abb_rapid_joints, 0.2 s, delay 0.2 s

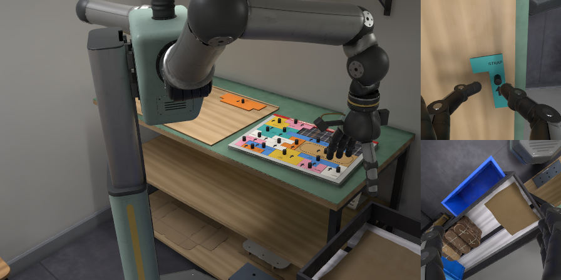R joints 3 126 -5 114 -72 32 27, 381 -500 339, 0 0 -100, 0 100 0, 126, tips 0 -75 145, 23 74 147, 0 74 147, -23 74 147. L joints 81 140 -113 120 -61 -7 91, 55 582 72, 2 0 -100, -91 -42 -1, 25, tips 0 22 144, 23 -101 131, 0 -21 146, -23 -98 133. Torso joints 798. Base. Camera -60 -1249 873, 15 86 -48, 98 -20 -5
T_ROB_R: MoveAbsJ [2.5,126.3,-5.3,114.1,-71.5,31.9,26.8], vmax, fine, tool0;
T_ROB_R: g_MoveTo 126.1;
T_ROB_R: Set_thumb [0.0,-75.3,145.1];
T_ROB_R: Set_index [23.0,73.7,146.7];
T_ROB_R: Set_middle [0.0,73.7,146.7];
T_ROB_R: Set_ring [-23.0,73.7,146.7];
T_ROB_L: MoveAbsJ [81.1,139.6,-112.9,119.5,-60.7,-7.0,91.4], vmax, fine, tool0;
T_ROB_L: g_MoveTo 24.8;
T_ROB_L: Set_thumb [0.0,21.9,144.5];
T_ROB_L: Set_index [23.0,-101.0,130.6];
T_ROB_L: Set_middle [0.0,-20.6,146.3];
T_ROB_L: Set_ring [-23.0,-98.4,132.9];
Set_torso [798.4];
Set_base [0.0,0.0,0.0];

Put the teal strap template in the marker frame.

T_ROB_R: MoveAbsJ [2.5,125.9,-5.6,114.3,-71.3,31.4,27.0], vmax, fine, tool0;
T_ROB_R: Set_index [23.0,73.6,146.8];
T_ROB_R: Set_middle [0.0,73.6,146.8];
T_ROB_R: Set_ring [-23.0,73.6,146.8];
T_ROB_L: MoveAbsJ [78.7,139.5,-116.1,118.1,-55.6,-6.7,92.3], vmax, fine, tool0;
T_ROB_L: g_MoveTo 25.0;
T_ROB_L: Set_thumb [0.0,22.6,144.6];
T_ROB_L: Set_index [23.0,-103.3,128.4];
T_ROB_L: Set_middle [0.0,-21.2,146.2];
T_ROB_L: Set_ring [-23.0,-103.0,128.2];
Set_torso [802.2];
Set_base [0.1,-0.1,0.0];
